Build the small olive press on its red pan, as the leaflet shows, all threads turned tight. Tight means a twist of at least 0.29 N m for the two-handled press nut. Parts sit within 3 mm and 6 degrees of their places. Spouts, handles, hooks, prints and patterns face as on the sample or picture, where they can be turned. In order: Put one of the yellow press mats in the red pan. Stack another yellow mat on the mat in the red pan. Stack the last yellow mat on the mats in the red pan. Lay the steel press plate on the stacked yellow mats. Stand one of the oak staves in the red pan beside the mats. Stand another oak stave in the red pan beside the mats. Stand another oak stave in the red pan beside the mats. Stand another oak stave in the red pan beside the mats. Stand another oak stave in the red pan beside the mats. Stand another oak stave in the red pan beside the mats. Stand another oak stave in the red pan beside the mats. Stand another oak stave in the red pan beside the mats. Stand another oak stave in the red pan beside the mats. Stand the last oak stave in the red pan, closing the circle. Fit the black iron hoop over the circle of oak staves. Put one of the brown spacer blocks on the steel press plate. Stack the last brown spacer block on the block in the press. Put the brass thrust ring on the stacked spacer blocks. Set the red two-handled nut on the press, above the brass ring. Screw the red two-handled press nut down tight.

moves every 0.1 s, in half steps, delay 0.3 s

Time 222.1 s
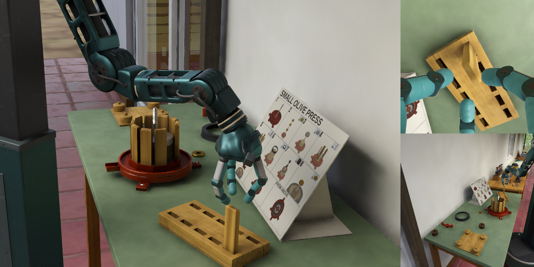C521 R522641529500600500406500533037t500473653i524514652m477513652e451585571

R501548502
R501540502
R498524501
R498508501
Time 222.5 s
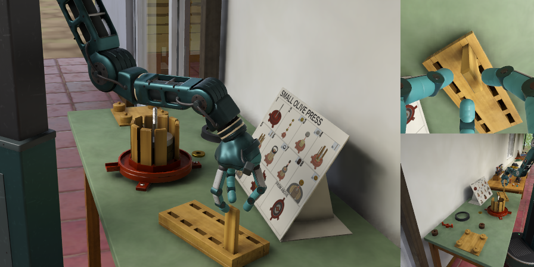C521 R522646529500600500406500534037t500473653i524514652m477513652e451585571

hold
R500500500
Rt500504499i498499500m502499500
Rt500506499i496498500m504498500
Rt500505500
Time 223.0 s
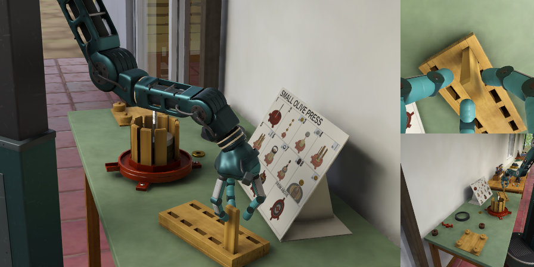C521 R522652529500600500406500534037t500473653i524514652m477513652e451585571

Rt500504500i496498500m504498500
Rt500504500i496498500m504498500
Rt500505500i496498500m504498500
Rt500504500i496498500m504498500
Rt500504500i496498500m504498500
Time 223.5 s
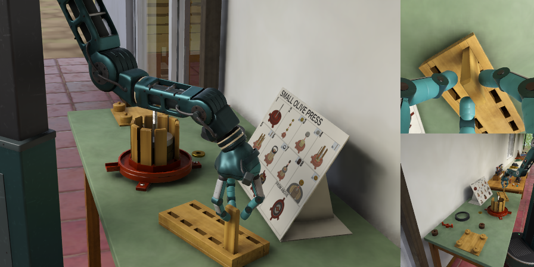C521 R522652529500600500406500534029t500479652i520512652m480511652e451585571

Rt500505500i496498500m504498500
Rt500499500i501500500m504497500
Rt500499500m505497500
Rm505497500
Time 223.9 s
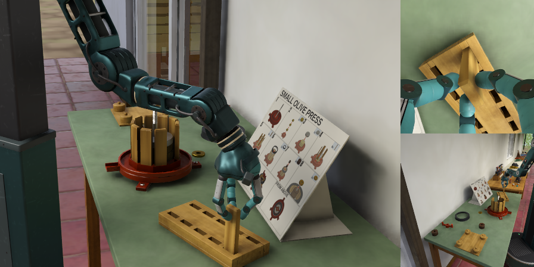C521 R522652529500600500406500534018t500484652i516509653m485509652e451585571

Rt500501500i497498499m502499499
Rt500513494i482490491m515491490
Rt500524486i469482478m528484477
Rt500529479i462478467m535480466
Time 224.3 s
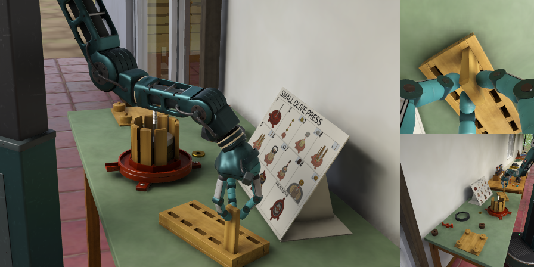C521 R522652529500600500406500534016t500484653i518510653m489506653e451585571

R500496500t500523483m531482469
R500484500m530482471
R500470500t500521485i462478468
R500466500
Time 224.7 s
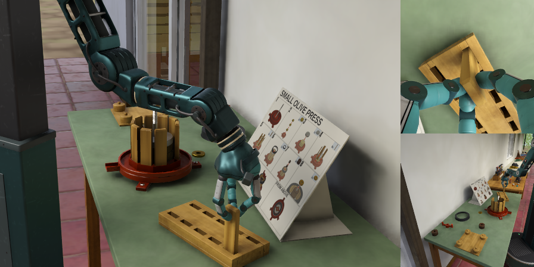C521 R522652529500600500406500534005t500493648i516509652m494503650e451585571

R501468502
R500480500
R500494500
hold
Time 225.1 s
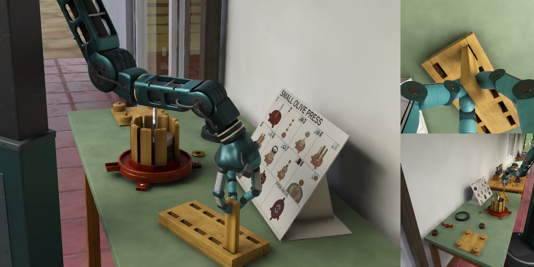C521 R522647529500600500406500534005t500494648i516509652m494503650e451585571

hold
R495494524500492500500
R490488550500482500500
R483484575500472500500
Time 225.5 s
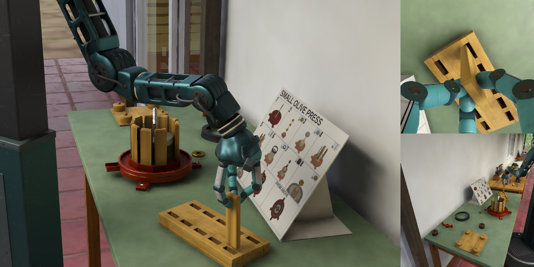C521 R522644529500600500406500534005t500494648i516509652m494503650e451585571

R478484586500466500500
R479488591501464502500
R479490588501462502500
R477492585501462502500
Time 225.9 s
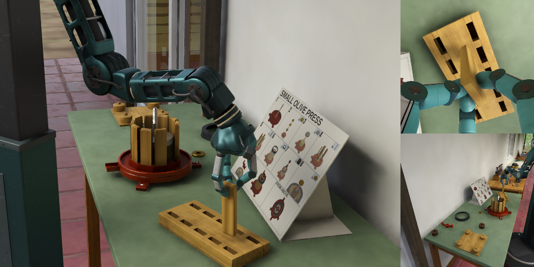C521 R520642541500600500402500519005t500494648i516509652m494503650e446588576

R477494585501464502500
R476496583500464500500
R474496580500464500500
R473496578502464499500
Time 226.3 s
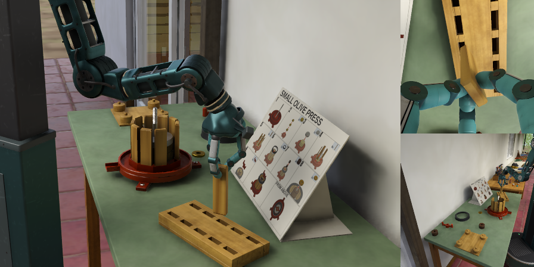C521 R515640560499600499400499490005t500494648i516509652m494503650e439593584

R473498578503462501500
R473498578501462502500
R474496575500464500500
R474498575502464499500
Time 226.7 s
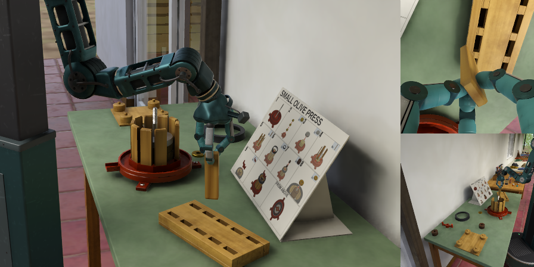C521 R509639578500600499407500463005t500494648i516509652m494503650e432595590

R472498576503464501500
R471496574501464502500
R471496574501464502500
R471496574503464501500
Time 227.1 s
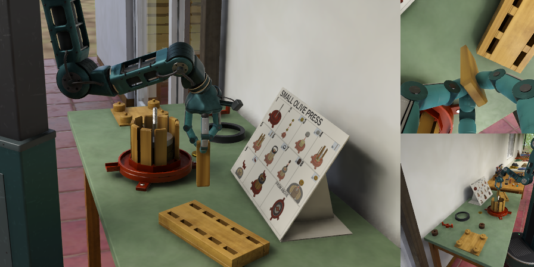C521 R503638595501600499421500439005t500494648i516509652m494503650e426596594

R470496573502464499500
R469498571500462500500
R468498572501462502500
R468498572503464501500
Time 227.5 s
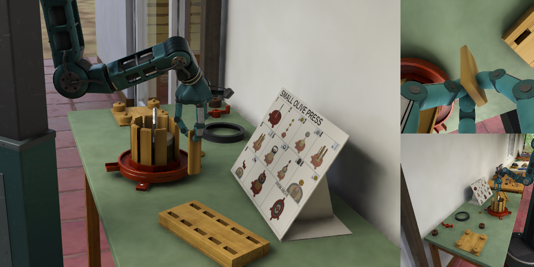C521 R497637611500600499441500419005t500494648i516509652m494503650e423597596

R468498572503464501500
R466500568501464502500
R467502563500466500500
R474504547502474499500
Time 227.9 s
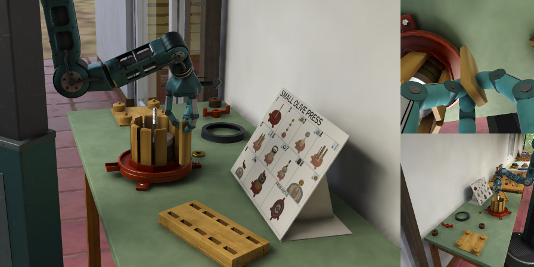C521 R490637627501600500466500406005t500494648i516509652m494503650e421597597

R481502532503484501500
R490502515501492502500
R498500504
hold
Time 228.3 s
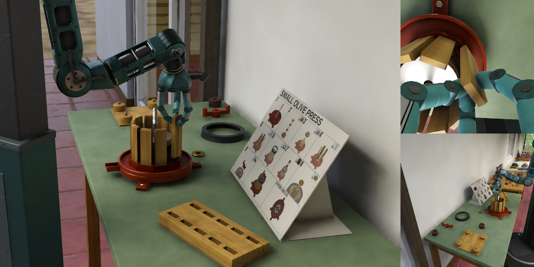C521 R483638639501600500488500401005t500494648i516509652m494503650e421597599

hold
R490508503496504498500
R483514507491508496500
R488516507493506495500
R495518503
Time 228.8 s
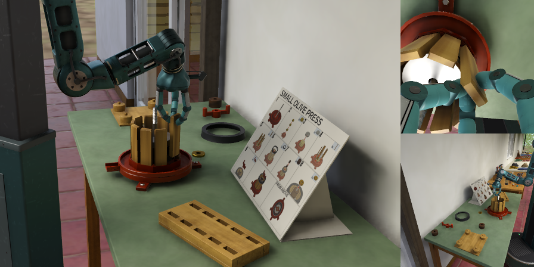C521 R482638641500600500490500400005t500494648i516509652m494503650e422597599

R497520499
R500520500
R502522499
R500526500
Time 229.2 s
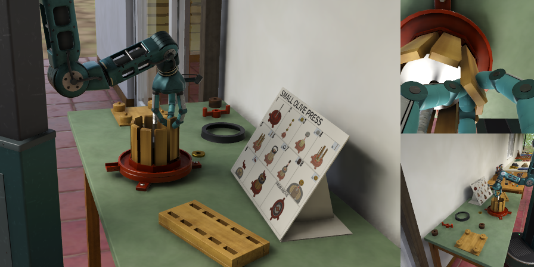C521 R480641642503600495487496401005t500494648i516509652m494503650e418597598

R500518500
hold
R500500500
hold
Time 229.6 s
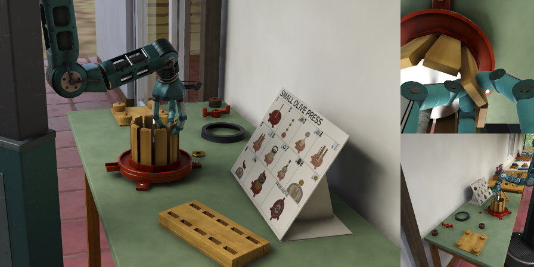C521 R480646642503600495487496401005t500494648i516509652m494503650e418597598

Rt500520486
Rt500512492i471483479m521488482
Rt500494500i490494493m501500496
Rt500481504i504503499m485509502
Rt500479505i506504500m482510503
Rt500481505i507504501m481511504
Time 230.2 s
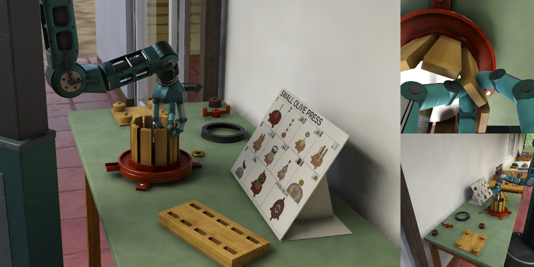C521 R480647642503600495487496401005t500494648i516510652m494503650e417597598

Rt500494501m490506502
Ri502501501m498501501
R500498500t500503499
R500484500t500502500i499500500
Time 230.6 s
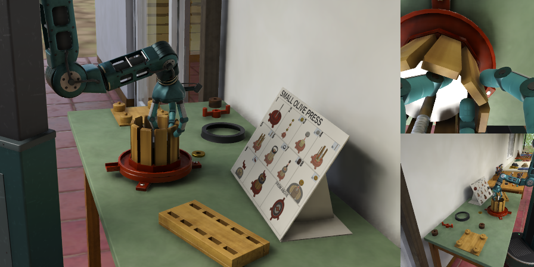C521 R480647642503600496487496401038t500471653i522513652m477514652e417597598

R500468500
R500464500
R500470500
R500484500
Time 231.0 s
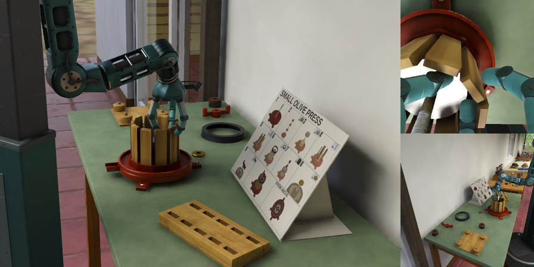C521 R480645642503600496487496401037t500473652i523513653m476514653e418597598

hold
hold
hold
Rt500496501i504502501m497502501
